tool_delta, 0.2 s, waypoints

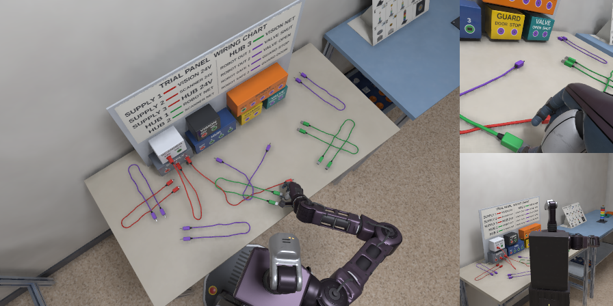R 205 1272 354, -40 91 11, 28 0 96, 17, tips 12 18 105, 13 60 106, 5 36 62, -9 34 55, -18 33 50. Base. Camera 1322, -1 92 38, 100 1 0

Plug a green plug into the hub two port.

R507501527500502499501t500500500i500500500m500500500r500500499l500500500 B500500500
